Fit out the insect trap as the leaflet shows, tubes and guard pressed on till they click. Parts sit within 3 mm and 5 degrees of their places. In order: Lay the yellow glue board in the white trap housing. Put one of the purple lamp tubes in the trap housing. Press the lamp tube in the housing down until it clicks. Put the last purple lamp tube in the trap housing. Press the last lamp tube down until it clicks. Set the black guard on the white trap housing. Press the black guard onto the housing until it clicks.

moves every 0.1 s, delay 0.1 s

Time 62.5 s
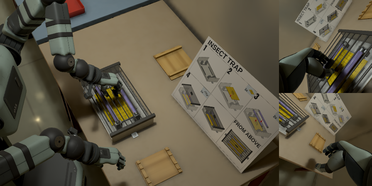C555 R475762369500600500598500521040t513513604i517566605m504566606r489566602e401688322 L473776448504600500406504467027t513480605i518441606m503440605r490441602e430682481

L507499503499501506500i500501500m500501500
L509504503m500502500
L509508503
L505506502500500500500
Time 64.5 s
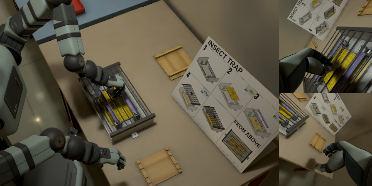C555 R475762369500600500598500521040t513513604i517566605m504566606r489566602e401688322 L477780449498600499405498468008t513473605i517451606m504453605r489456603e433685483

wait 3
Lt500495499i500503499m500501500r500502499
L499498501t500499500i500499500m500500501r499500500
Lt500501500m500499500r500499500
L498497501i500499500
L498490501t500501499i500499500m500498499r500499500
L498482501i500498500r500498500
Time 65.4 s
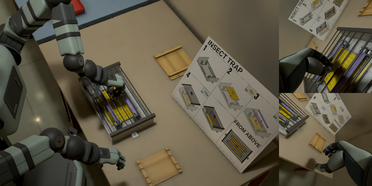C555 R475762369500600500598500521040t513513604i517566605m504566606r489566602e401688322 L477779449499600499405498468011t513475605i517450606m504452606r489455603e433685483

L496472501t500504500i500495500m500495500r500495500e488488509
L492465501t500506500i500492499m500491500r501492499
L482463501t500509500i500490499m500489500r501488499
L473465501t500510500i500489500m500488500r500486499
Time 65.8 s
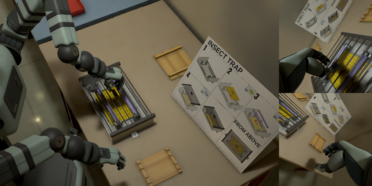C555 R475762369500600500598500521040t513513604i517566605m504566606r489566602e401688322 L475767449499600499405498468021t513479605i517445606m504445605r490449603e427680486

L470469501t500511500i500489500m500488500r500485500
L471475501t500511500i500489500m500488500r500485500
L476481501t500511500i500489500m500488500r500487500
L482486501t500511500i500489500m500489500r500488500
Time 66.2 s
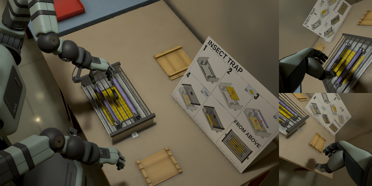C555 R475762369500600500598500521040t513513604i517566605m504566606r489566602e401688322 L463755449499600499405499468047t513491605i517431605m504431605r490431602e416672490

L490492500t500512500i500489500m500489500r500488500
L496497500t500512499i500489500m500489500r500489500
Lt500511498i500489499m500488500r500488500
L499500501i500492498
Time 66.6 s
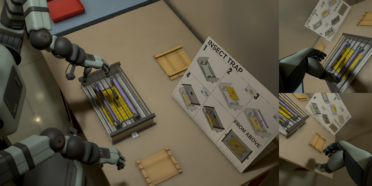C555 R475762369500600500598500521040t513513604i517566605m504566606r489566602e401688322 L460752449499600499405498468076t513505605i518416606m503417605r490417603e412670492

Li500496499
hold
hold
hold
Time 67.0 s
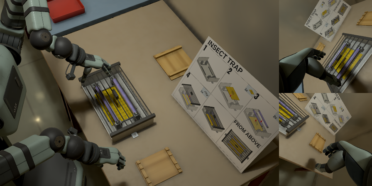C555 R475762369500600500598500521040t513513604i517566605m504566606r489566602e401688322 L460752449498600499405498468080t513510603i518411604m503411605r490410603e412670492

hold
hold
hold
hold
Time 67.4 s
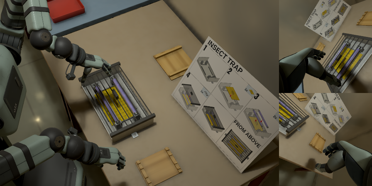C555 R475762369500600500598500521040t513513604i517566605m504566606r489566602e401688322 L460752449498600499405498468080t513511603i518411604m503411605r490410603e412670492

hold
hold
hold
hold
